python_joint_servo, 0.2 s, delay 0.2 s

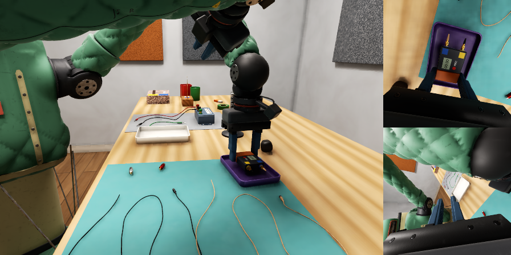R joints 99 3 -81 72 156 -87 165, 647 312 291, -77 43 -48, 60 24 -76, 18. L joints -31 147 8 111 134 -46 174, 714 400 31, 2 -2 -100, -51 -86 1, 49. Torso joints 449. Camera 1012 -82 285, -68 67 -31, 70 71 0
right.servo_j([1.736, 0.046, -1.408, 1.265, 2.720, -1.515, 2.878])
right.gripper.move(0.018)
left.servo_j([-0.545, 2.557, 0.141, 1.937, 2.332, -0.801, 3.031])
left.gripper.move(0.049)
torso.move(0.449)

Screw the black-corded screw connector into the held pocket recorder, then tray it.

left.servo_j([-0.558, 2.563, 0.135, 1.938, 2.332, -0.782, 3.030])
left.gripper.move(0.040)
